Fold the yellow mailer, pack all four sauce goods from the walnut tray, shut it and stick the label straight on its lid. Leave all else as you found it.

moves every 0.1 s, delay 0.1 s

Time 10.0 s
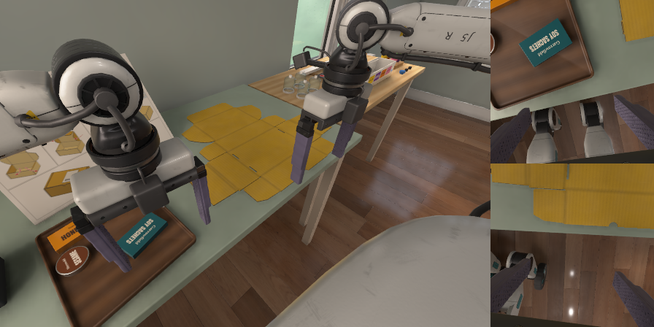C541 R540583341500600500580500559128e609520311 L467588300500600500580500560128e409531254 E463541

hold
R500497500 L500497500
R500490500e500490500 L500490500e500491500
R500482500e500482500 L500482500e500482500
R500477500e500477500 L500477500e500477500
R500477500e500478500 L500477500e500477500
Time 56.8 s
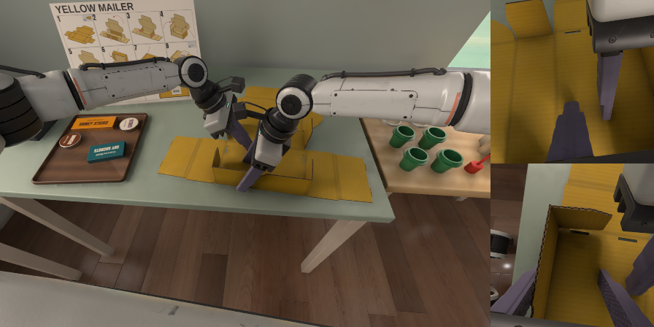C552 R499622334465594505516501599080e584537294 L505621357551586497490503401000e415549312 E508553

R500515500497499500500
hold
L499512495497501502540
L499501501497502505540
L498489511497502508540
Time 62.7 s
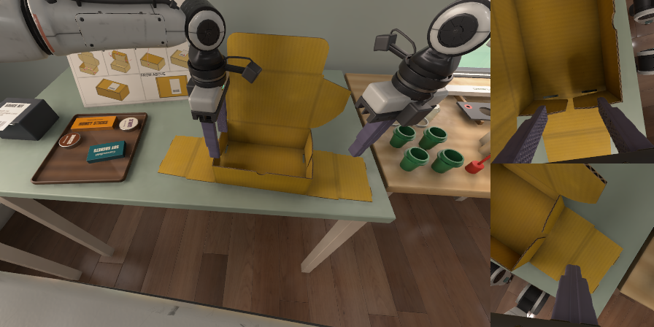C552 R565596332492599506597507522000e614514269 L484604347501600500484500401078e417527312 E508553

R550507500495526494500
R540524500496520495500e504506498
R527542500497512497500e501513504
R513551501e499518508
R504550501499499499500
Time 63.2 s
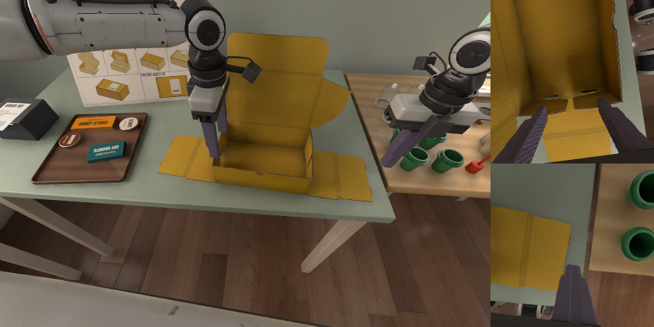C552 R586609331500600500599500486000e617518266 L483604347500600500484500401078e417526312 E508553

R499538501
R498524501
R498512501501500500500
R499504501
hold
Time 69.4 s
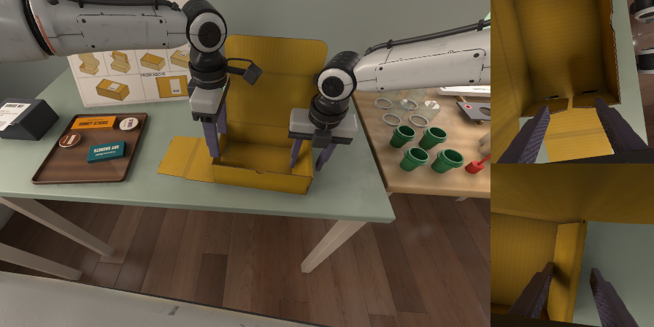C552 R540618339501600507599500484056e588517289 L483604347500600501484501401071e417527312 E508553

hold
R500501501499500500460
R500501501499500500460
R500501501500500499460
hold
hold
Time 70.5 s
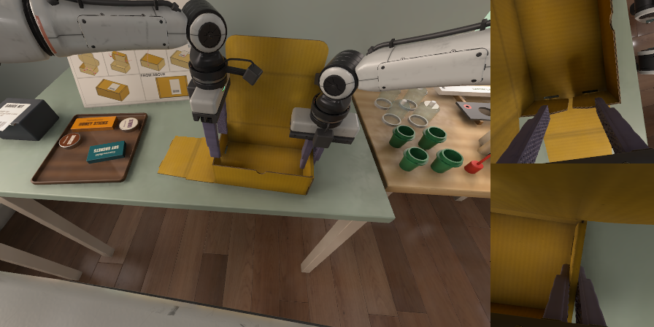C552 R541618339501600506599500484009e589517289 L484604347500600501484501401071e417527313 E508553

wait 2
R497503502500499500508
hold
R497505502
R497507502
R497508502500500501508
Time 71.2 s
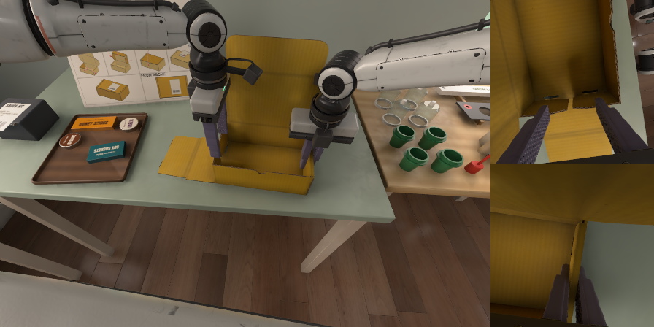C552 R541618339502600507599499484009e588517289 L484604347500600501484501401071e417527313 E508553

R497509501
R497507501
hold
hold
R497504501500500500518
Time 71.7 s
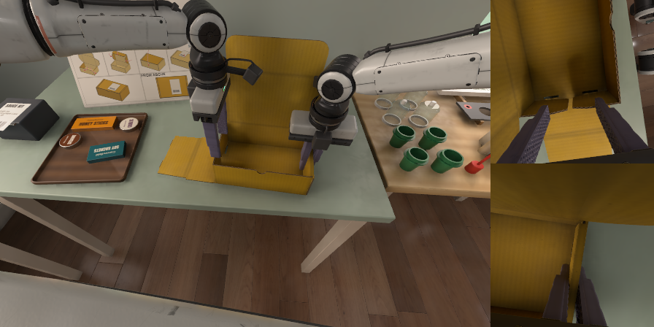C552 R541620339502600507599499484009e588518289 L484604347500600501484501401071e417527313 E508553

hold
hold
hold
R501499501
R502495501
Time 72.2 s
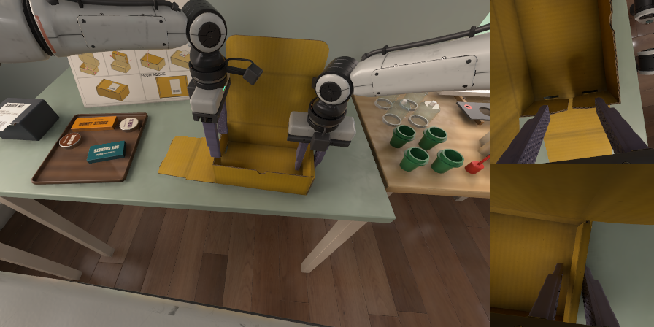C552 R540620339502600507599499484028e588518289 L484604347500600501484501401071e417527312 E508553

R501484501
R500469501e504483493
R500459501e503478491
R500457500e503478490
R504468500e505484491
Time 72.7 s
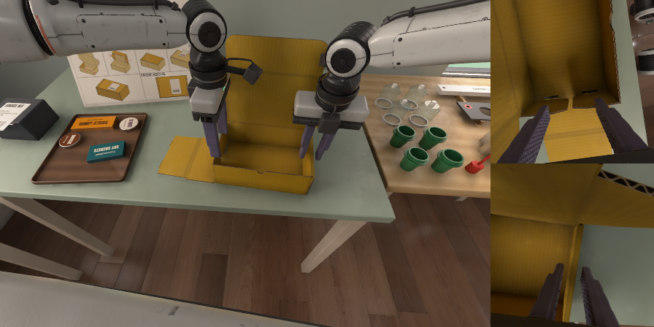C552 R541605339502600507599500484028e590512286 L484604347500600501484501401071e417527313 E508553

R513488499
R514504499
R508511500
R501514501
R500514501
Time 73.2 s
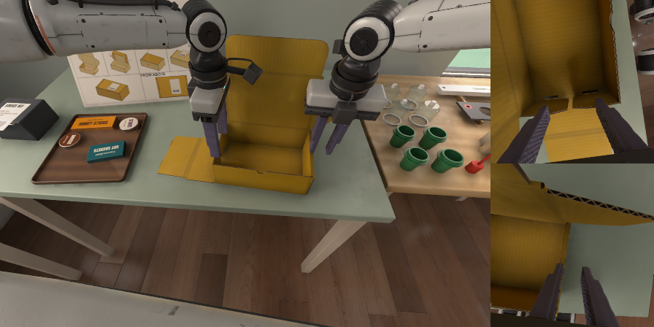C552 R545602338502600507599500484028e594509283 L484604347500600501484501401071e417527312 E508553

R500512501
R501512501499500500500
R501512501
hold
hold
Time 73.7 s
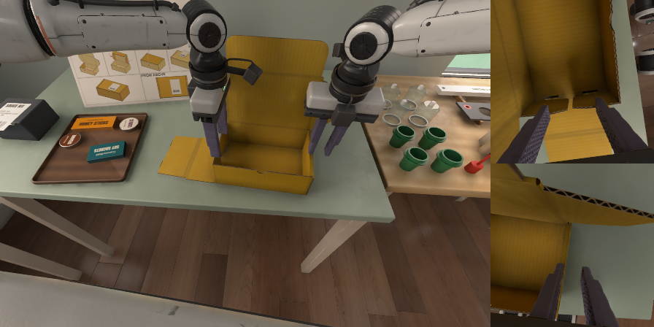C552 R545603338500600507599501484027e594510284 L484604347500600501484501401071e417527313 E508553

R501497501499500498473 L498494499499500500460
R500485501500500499500 L496477500499499500460e497486497
R494483502501500501500 L488476503501488500460
R491490501501500503500 L478487503501477500460
R488499502501500504500e498499501 L472498505500472500460
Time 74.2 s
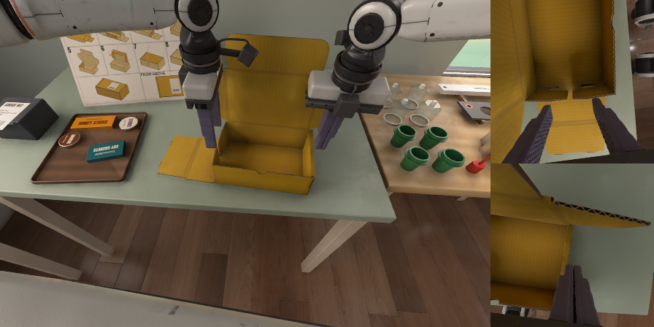C552 R543597338499600507599502484000e594508282 L480597347500600500496500400052e415523311 E508553

R488501503501500504500e498499501 L472500506499471500460
R488500502501499504500 L473499505500471500500
R489500501501499505500 L472499505500471500500
R489500502500500505500 L472500506500471500500
R488499502500500505500 L472500506500471500500e485496491
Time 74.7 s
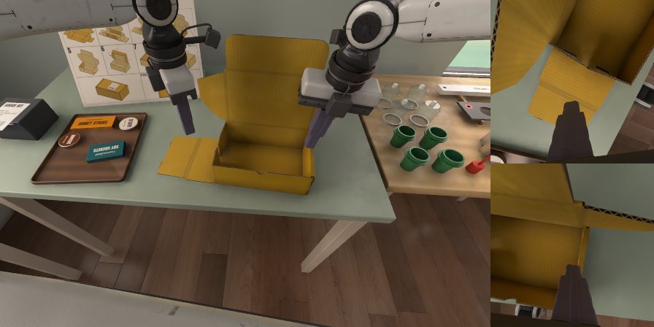C553 R537597339490599508598511485000e594509283 L463596350500600500554500416000e402523305 E508553

R488500502501500504500 L472499505500472500500e485495490
R488500501501500504500 L472499505500472500500
R488500501501499505500 L472499505500471501500
R488500502501499505500 L472500505500471501500
R489502502500500504500 L472503505500471500500
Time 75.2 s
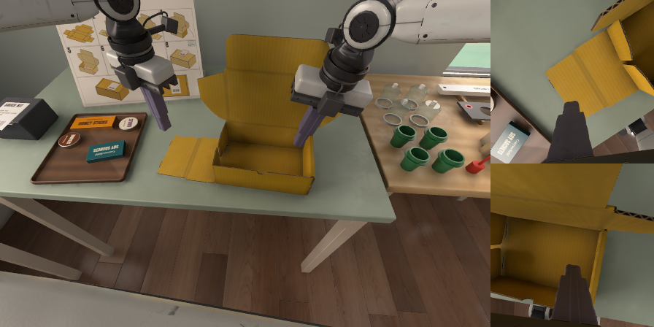C553 R531597340483598510597519486000e595511283 L449595352500600500587500451000e396522301 E508553

R489508502500500504500 L473509505500473500500
R492526502501500503500e498513506 L481528504500483500500
R496543501e497517507 L490546503500493500500
R499550500500500501500e495522509 L497552501500499500500
R500546500 L500548500
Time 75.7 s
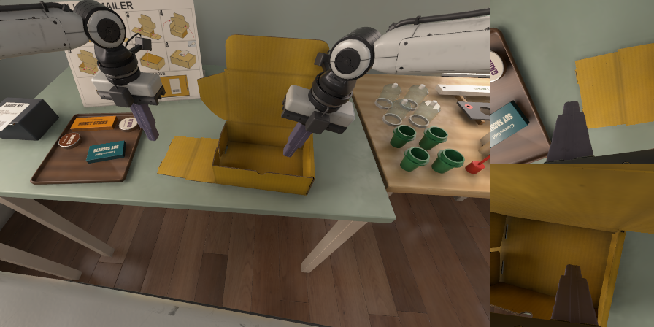C553 R527610341478597510596523486000e593516286 L439610354500600500598500482000e391527298 E508553

R500535499 L502535500500502500500e505512505
R501523499 L502522500e505505504
R501511500 L501510500e502503502
R501509500
L500503501500500500500
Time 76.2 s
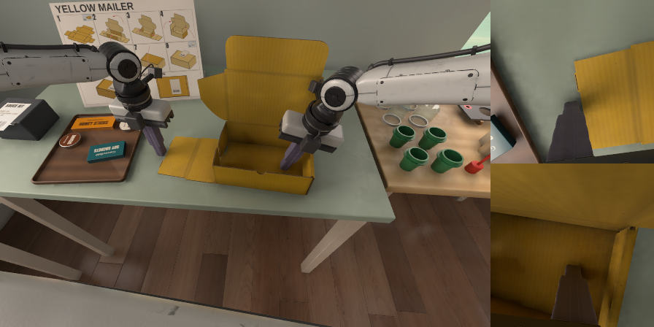C552 R527623341477597511596524486000e592525289 L439624355500600500598500480000e393533301 E508553

hold
L501503500
L506502499
L511501499
L511500499
L507499500501500498500
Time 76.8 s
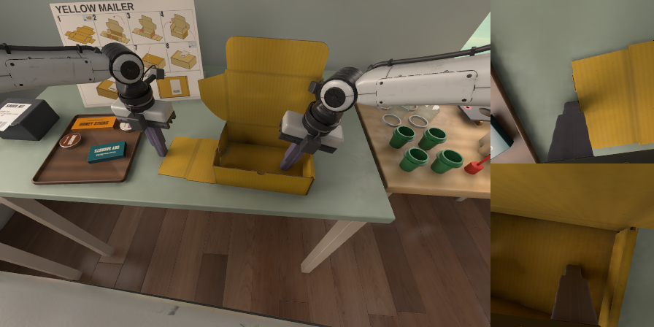C552 R527622341477597510596524486000e592525289 L441623354499600500598501480000e394533302 E508553

L507495500504500492500
L508490499507499484500
L509489499506497480500
L509492498502496479500
L510493499499496478500
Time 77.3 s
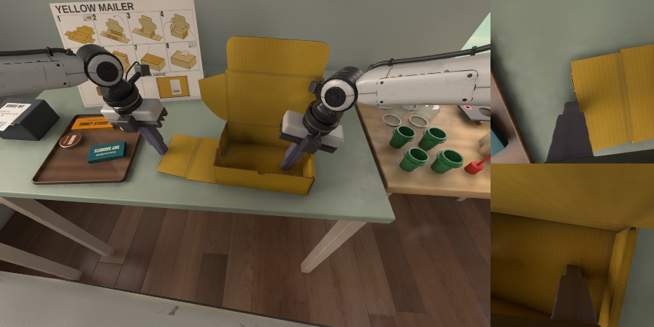C552 R527622341477597510596524486000e592524289 L442620354516598508597485483000e385534294 E508553

L510494499498497478500
L511495499498499478500
L511495499497500479500
L510489499497502486500
L510482499498504493500
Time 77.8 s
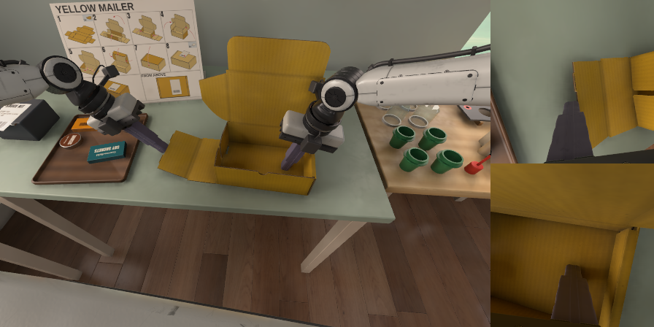C552 R527622341478597510596524486000e592524289 L444617354551586507586450489000e377540285 E508553

L511478499499503496500e501492503
L514477499499501496500e501492502
L518474498
L522472498499501499500
L525473497499502501500
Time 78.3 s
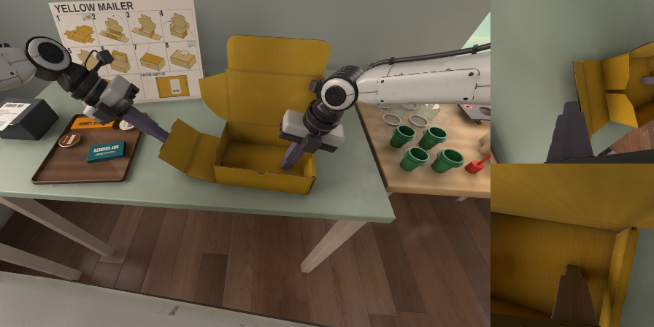C552 R527622341478597510596524486000e592524289 L451604353558581503581442487000e377536286 E508553

L527476497500503503500
L528480497500503505500
L529484496500502506500
L531489496500502507500e518486518
L530493496500502508500e521484519
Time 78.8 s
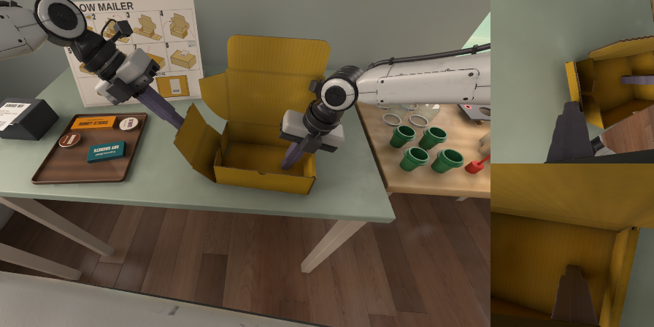C552 R527622341478597510596524486000e592524289 L464593351553585501584448484000e382532291 E508553

L519497498
L506500500500501501500
hold
hold
hold
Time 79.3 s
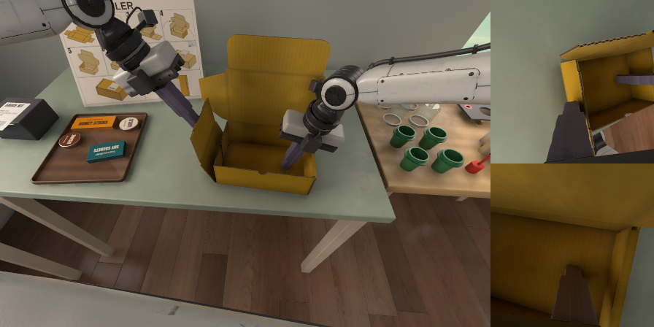C552 R527622341478597510596524486000e592524289 L472590349546589501587455482000e388528296 E508553

hold
L501502502
hold
L501502502
L500502502
hold
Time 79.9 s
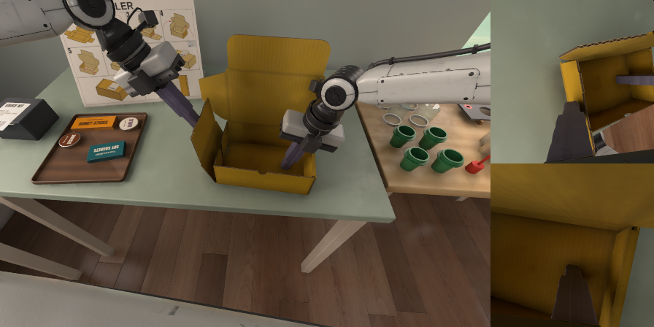C552 R527622341478597510596524486000e592524289 L472591349546589500587454482000e388528296 E508553

hold
L502504501500500500540
L504507501501500500540
L506508501501500500540
L507508501501499500540
